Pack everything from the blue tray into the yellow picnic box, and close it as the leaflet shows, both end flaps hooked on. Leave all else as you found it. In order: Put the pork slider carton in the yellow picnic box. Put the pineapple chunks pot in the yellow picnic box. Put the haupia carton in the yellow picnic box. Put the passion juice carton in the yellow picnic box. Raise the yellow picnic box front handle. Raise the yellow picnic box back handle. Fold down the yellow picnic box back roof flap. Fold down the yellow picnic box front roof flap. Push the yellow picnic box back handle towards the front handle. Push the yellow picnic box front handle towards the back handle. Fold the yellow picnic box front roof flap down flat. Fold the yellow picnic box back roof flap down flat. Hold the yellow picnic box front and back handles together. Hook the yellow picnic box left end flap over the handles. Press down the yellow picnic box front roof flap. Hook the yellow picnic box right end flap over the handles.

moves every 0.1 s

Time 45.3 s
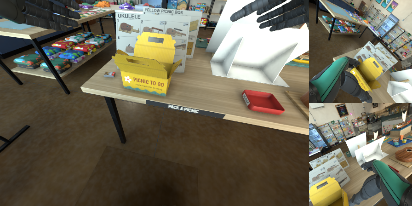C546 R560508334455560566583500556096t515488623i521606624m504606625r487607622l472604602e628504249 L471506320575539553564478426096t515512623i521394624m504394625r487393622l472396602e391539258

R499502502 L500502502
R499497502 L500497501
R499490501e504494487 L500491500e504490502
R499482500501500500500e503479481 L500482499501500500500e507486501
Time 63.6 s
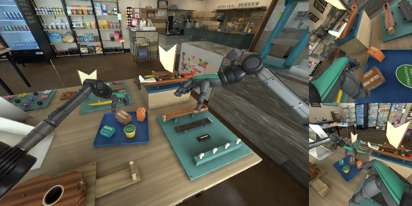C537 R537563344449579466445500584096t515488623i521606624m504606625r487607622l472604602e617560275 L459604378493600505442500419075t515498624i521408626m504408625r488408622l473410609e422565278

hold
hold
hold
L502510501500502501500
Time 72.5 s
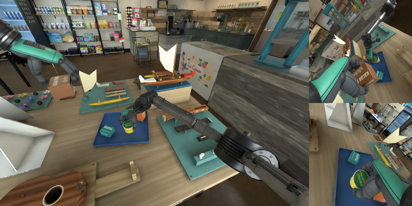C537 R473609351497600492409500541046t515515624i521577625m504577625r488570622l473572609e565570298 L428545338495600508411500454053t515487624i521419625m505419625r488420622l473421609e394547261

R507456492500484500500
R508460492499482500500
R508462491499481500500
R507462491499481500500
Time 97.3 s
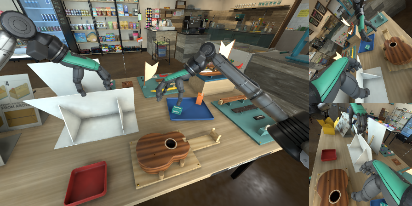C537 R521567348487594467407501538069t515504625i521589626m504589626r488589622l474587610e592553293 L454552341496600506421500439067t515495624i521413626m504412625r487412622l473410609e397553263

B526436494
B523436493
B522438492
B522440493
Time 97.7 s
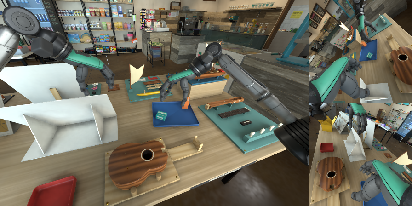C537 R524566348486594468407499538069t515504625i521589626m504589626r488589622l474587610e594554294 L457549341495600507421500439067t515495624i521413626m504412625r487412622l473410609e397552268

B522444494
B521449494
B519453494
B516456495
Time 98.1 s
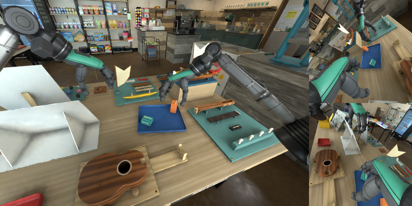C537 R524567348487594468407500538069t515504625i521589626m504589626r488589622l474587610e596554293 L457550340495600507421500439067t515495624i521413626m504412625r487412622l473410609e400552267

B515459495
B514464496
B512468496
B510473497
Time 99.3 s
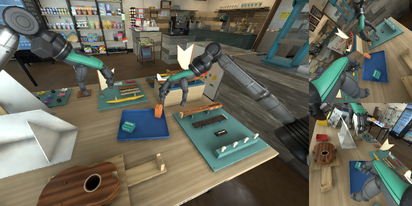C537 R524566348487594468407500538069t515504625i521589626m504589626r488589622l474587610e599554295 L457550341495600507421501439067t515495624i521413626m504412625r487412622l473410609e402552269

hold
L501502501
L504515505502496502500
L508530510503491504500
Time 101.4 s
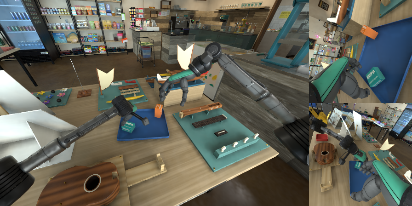C537 R524567348487594468407500538069t515504625i521589626m504589626r488589622l474587610e599554295 L471608362461591514466500406067t515495624i521413626m504412625r487412622l473410609e421573273

L502499498
hold
hold
hold
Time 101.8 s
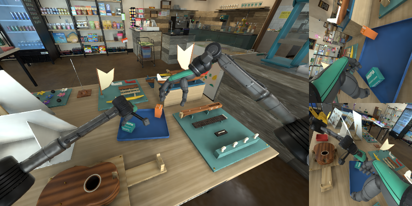C537 R524567348487594468407500538069t515504625i521589626m504589626r488589622l474587610e599554295 L472608361461591514466500406067t515495624i521413626m504412625r487412622l473410609e421573273

L499509501500500501500
L498519501
L498526501
L498527501
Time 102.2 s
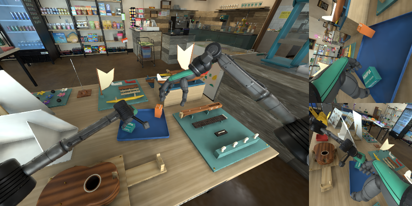C537 R524567348487594468407500538069t515504625i521589626m504589626r488589622l474587610e599554295 L471614362460591514466499406067t515495624i521413626m504412625r487412622l473410609e422575272

L499525501
L499519500
L500510500
hold
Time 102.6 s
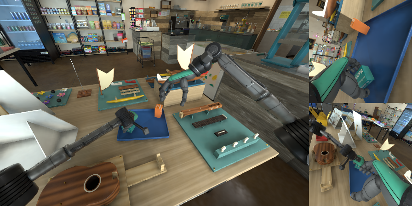C537 R524567348487594468407500538069t515504625i521589626m504589626r488589622l474587610e599554295 L471623362460591514466499406067t515495624i521413626m504412625r487412622l473410609e423577270

hold
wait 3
L499499499
hold
hold
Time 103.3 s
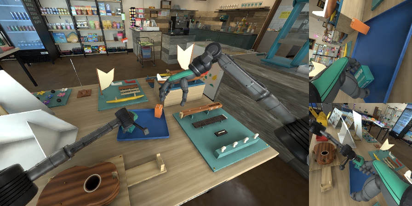C537 R524567348487594468407500538069t515504625i521589626m504589626r488589622l474587610e599554295 L471623362460591514466500406067t515495624i521413626m504412625r487412622l473410609e423577270

hold
Lt500494500i500505500m500506500r500506500l500507500
Lt500489500i500510500m500511500r500511500l500512500
Lt500488500i500511500m500512500r500512500l500512500
Lt500498500i500501500m500501500r500505500l500503500
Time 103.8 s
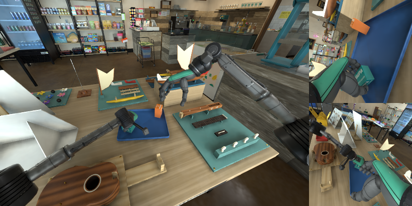C537 R524567348487594468407500538069t515504625i521589626m504589626r488589622l474587610e599554295 L471623362460591514466499406048t515485625i521422626m504422625r487423622l473422609e423577270

Lt500494499i500502499m500500499r500504500l500502500
Lt500487498i500505499m500502499r500501500
Lt501483497i499508499m500504499r500502500
Lr500503499
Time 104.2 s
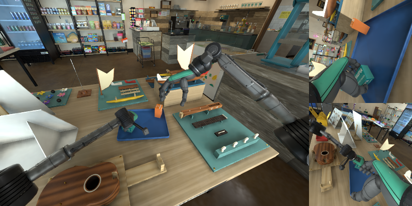C537 R524567348487594468407500538069t515504625i521589626m504589626r488589622l474587610e599554295 L471623362460591514466499406046t516482624i521422625m504422625r487423622l473423609e423577270

Lt500484498i500510499m500506500l500503500
Li500511499
hold
Li500510499m500505499
hold
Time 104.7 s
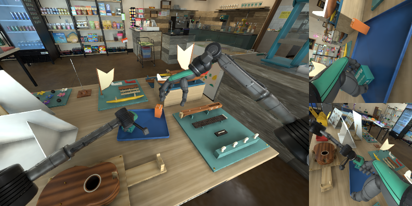C537 R524567348487594468407500538069t515504625i521589626m504589626r488589622l474587610e599554295 L471622362460591514466499406045t516483624i521423625m504423625r487423621l473426609e423577270

R499502503502500499500t500504500i500497500m500495500r500495500l499498500 L500493500
R497506509505499498500l499498500 L500481500
R495511515508499497500t500504500m500495500r500495500l499500499 L496467498501502500500e489488503
R494514520510499496500t500504500i500497500m500497500r500497500l499503498 L489457494501504500500
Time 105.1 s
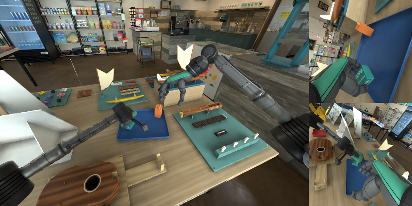C537 R523569352489596474407500537062t515508625i521586626m504584626r488584622l473582611e597554295 L470616362460590515465500406045t516483624i521423626m504423625r487424621l473426609e421575271

R493516522512499496500t500504500i500497500 L482452490500507500500
R492516523513499495500i500497500 L476453487499509500500
R492517523513499495500i500500499m500499500l499508498 L472454485500511500500
R493517523513499495500t500507499i500498499m500497499 L470455484500511500500
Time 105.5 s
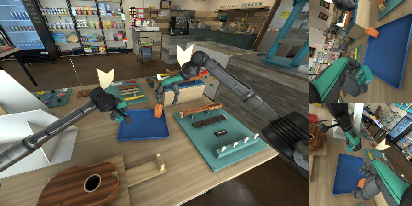C537 R519577363497600492406500535056t515512625i521583625m504582626r488582622l473586610e593555298 L460594356462590521452501412045t516483624i521423626m504423625r487424621l473426609e409568267

R493517523513498495500t500501500i500499500m500499500l499502499 L470455484499511500500
R493517523513498495500t500499500l500495500 L471455484499511500500
R493517523513499495500m500501500l500496500 L471455484500511499500t499483497r501502500
R493518523513499495500t500498500i500499500 L470455485500511499500e475476481
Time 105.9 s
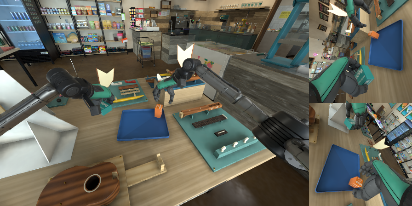C537 R517585374504599510406500533054t515513624i521582625m504581625r488582622l473584610e588556299 L448576350467590527439501421045t516483624i521423626m504423625r488423621l473426609e397560259

R493517523513499496500 L470454485499512500500
R493518523513498496500 L470455484499511500500
R493518523513498495500 L471455484500511500500
R493518523514499495500 L471455484500511500500
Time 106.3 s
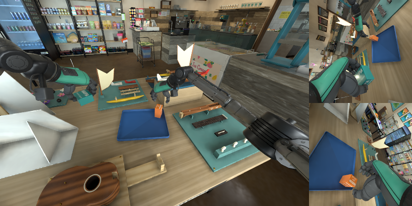C537 R514591383509596526405500531054t515512624i521582625m504582625r488582622l473584609e584558300 L437561344470590531428500430045t515483624i521423626m504423625r488423621l473426609e389551252

R494516521512499496500 L472457485500511500500
R495514517510499497500 L475462487499509500500
R496509512507499498500 L482473491499506499500
L491487496500503499500
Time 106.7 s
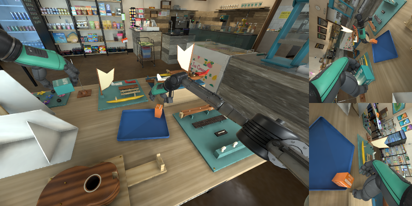C537 R512597391513591540405500530054t515512624i521582625m504582625r488582622l473584609e580560301 L427545339475591534420501441045t515483624i521423626m504423625r488423621l473426609e386546248

L498497499500501500500
hold
hold
hold
hold
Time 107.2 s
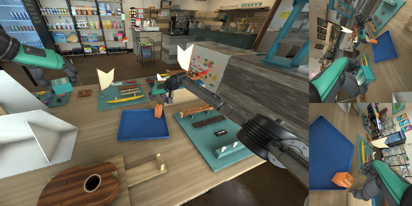C537 R512597391513591540405500530054t515512624i521582625m504582625r488582622l473585609e580560301 L427545339475591535419501441045t515483624i521423626m504423625r488423621l473426609e386546248

R501499498
hold
R501499498
R500499499
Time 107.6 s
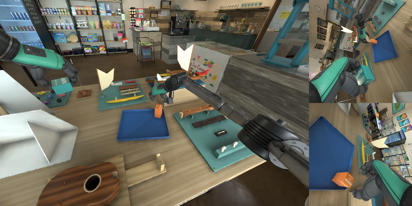C537 R512597391513591540405500530054t515512624i521582625m504582625r488582622l473584609e580560301 L427545339475591535419501441045t515483624i521423626m504423625r488423621l473426609e386546248

hold
hold
R499512502501498500500
R498524504501497500500 Lt501483497r500502500
R499532503500497500500
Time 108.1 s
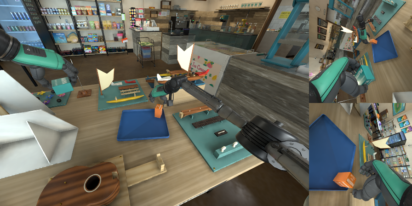C537 R512602392512591541404500528054t515512624i521582625m504582625r488582622l473585609e579562300 L427545339475591535419501441045t515483624i521423626m504423625r488423621l473426609e386546248

R499531502
R500528500e497507498
R500522500
R501513500
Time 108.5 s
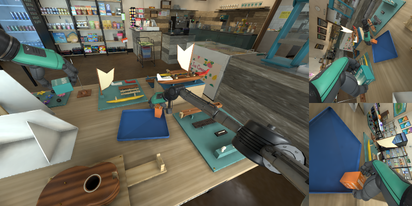C537 R511612392511591541404500526054t515512624i521582625m504582625r488582622l473585609e577565299 L427545339475591534419501441045t516483624i521423626m504423625r488423622l473426609e386546248

hold
hold
hold
Rt500506500i500494500m500494500r500494500l500495500
Rt500511500i500489500m500489500r500489500l500490500
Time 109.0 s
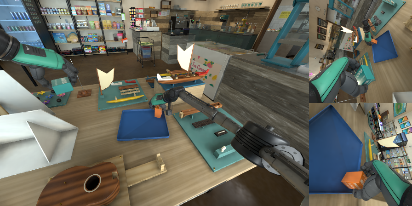C537 R511614392511591541404500526048t515515624i521578625m504578625r488579622l473581609e577565299 L427545339475591535419501441045t516483624i521423626m504423625r488423622l473426609e386546248

Rt500512500i500488500m500488500r500488500l500489500
Rt500501500i500499500m500499500r500494500
Rt501504499i500500499m500502499r500498500
Rt501511498i500496499m500500499
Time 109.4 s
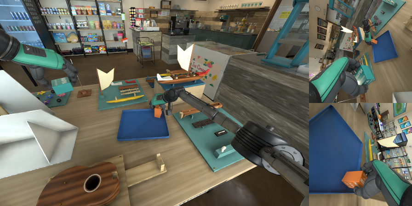C537 R511614392511591541404500526038t515520624i521573625m504573625r488571622l473572609e577565299 L427545339475591535419501441045t516483624i521423626m504423625r488423622l473426609e386546248

Rt501512497
Rt500507499i500496500m500499500r500497499
Rt500509499i500492499m500496500l500496500
Rt500509498
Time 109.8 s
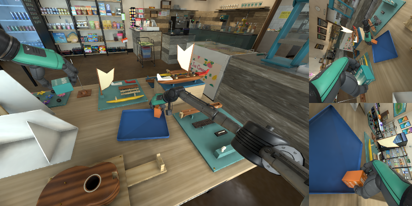C537 R511614392511591541404500526034t516523624i521572625m504572625r487570622l472570610e577565299 L427545339475591535419501441045t516483624i521423626m504423625r488423622l473426609e386546248

Rt500511498i500492499m500495500
Rt500513497i500492498l500498500
Lm501506498
R500493500t500514497i500492498m500496499
R500481499
R497467494500498500500t500515496i499491498
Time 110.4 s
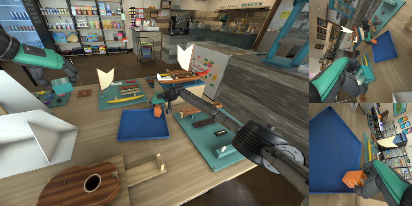C537 R511611392511591541404500527033t516523624i521571625m504571626r487570621l472567610e577564299 L427545339475591534419501441045t516483624i521423626m505423625r488423622l473426609e386546248

R491458485500494500500t500516496
R485456475500490500500t500517496i500490498m501495498
R481460467500487500500i500490498
R479464463500486500500
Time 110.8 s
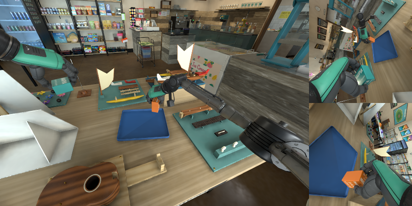C537 R507597385507590542401500517033t516523624i521571625m504571625r487570621l472567610e582561300 L427545339475591534419501441045t516483624i521423626m505423625r488423622l473426609e386546248

R478465462499485500500
R477464462499485500500e504489503
R477464462499485500500
R477465462499485500500
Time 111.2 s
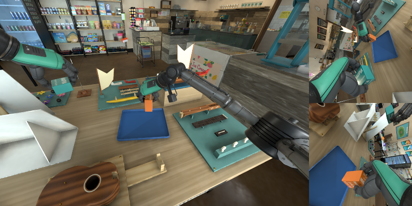C537 R498582369498590543400500496033t515523624i521571625m504571625r487570621l472567610e585557300 L427545339475591534419501441045t516483624i521423626m505423625r488423622l473426609e386546248

R477465463499484500500
R477465462500484500500
R477464462500485500500
R479466465499486500500
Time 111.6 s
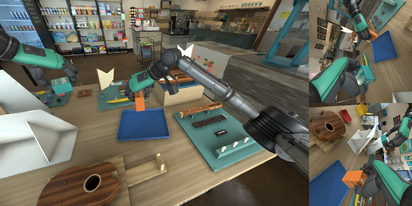C537 R489568353489590542403501474033t515523624i521571625m504571625r487570621l472567610e582553302 L427545339475591534419501441045t516483624i521423626m505423625r488423622l473426609e386546248

R481470469499488500500
R487479478499491500500
R494490489
hold
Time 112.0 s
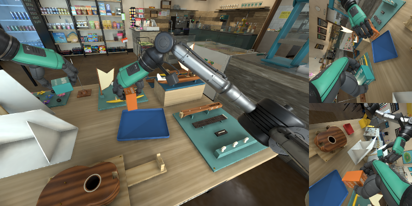C537 R482557342484591539408501460033t515523624i521571625m504571625r487570621l472567610e578550304 L427545339475591535419501441045t516483624i521423626m505423625r488423622l473426609e386546248

hold
hold
hold
B499502500
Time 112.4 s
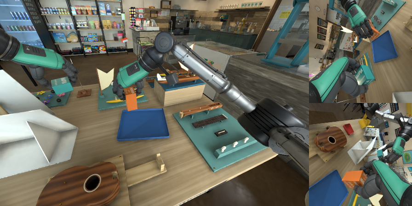C537 R482557342483591539408500460033t515523624i521571625m504571625r487570621l472567610e578550304 L427545339475591534419501441045t516483624i521423626m505423625r488423622l473426609e386546248

B498505501
R499499499 L499499499 B497508501
B496511501
B495514501
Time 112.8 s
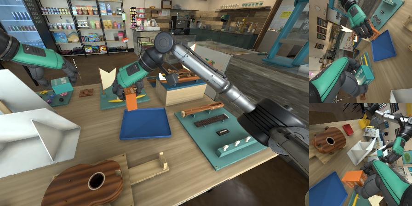C537 R482558342483591539408500460033t515523624i521571625m504571625r487570621l472567610e578550304 L427545339475591534419500441045t516483624i521423626m505423625r488423622l473426609e386546248

B494516502
B492519502
B491522503
B490524503
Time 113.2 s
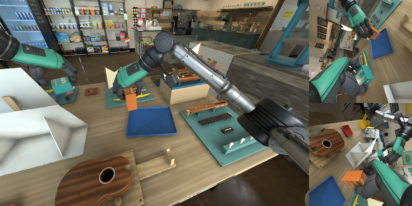C537 R482557342483591539408500460033t515523624i521571625m504571625r487570621l472567610e579550305 L427545339475591534419500441045t516483624i521423626m505423625r488423622l473426609e387546249

B490526503
B489529503
B488531504
B486534504
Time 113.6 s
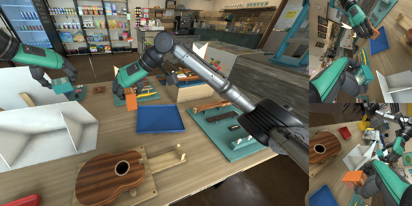C537 R482558342483591539408500460033t515523624i521571625m504571625r487570621l472567610e579550305 L427545339475591534419500441045t516483624i521423626m505423625r488423622l473426609e387546249

B486536504
B485538504
B484540505
B483542505
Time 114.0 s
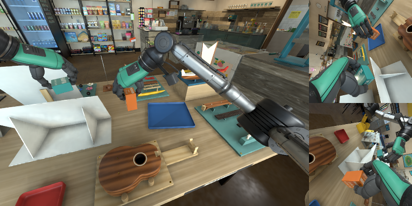C537 R482558342483591539408500460033t515523624i521571625m504571625r487570621l472567610e580550305 L427545339475591534419500441045t516483624i521423626m505423625r488423622l473426609e388546249

B483544505
B482545505
B481547505
B481548505
